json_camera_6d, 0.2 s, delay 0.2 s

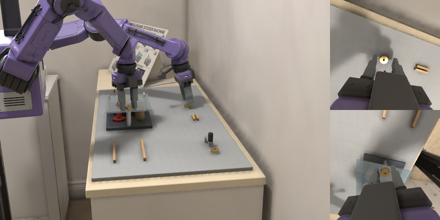R -129 -15 1541, 2 95 32, -86 18 -48, 35. L 92 -45 1774, 22 91 35, 26 30 -92, 44. Base. Camera 574, -2 -95 -32
{"right": {"position": [-0.129, -0.015, 1.541], "rotation": [0.514, 0.265, -0.816, -0.858, 0.183, -0.481], "gripper": 0.035}, "left": {"position": [0.092, -0.045, 1.774], "rotation": [0.941, -0.295, 0.167, 0.256, 0.297, -0.920], "gripper": 0.044}, "base": [0.000, 0.000, 0.000]}

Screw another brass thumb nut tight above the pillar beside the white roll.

{"right": {"position": [-0.129, -0.015, 1.541], "rotation": [0.873, 0.140, -0.467, -0.487, 0.290, -0.823], "gripper": 0.035}, "left": {"position": [0.092, -0.045, 1.774], "rotation": [0.941, -0.294, 0.167, 0.256, 0.297, -0.920], "gripper": 0.044}, "base": [0.000, 0.000, 0.000]}
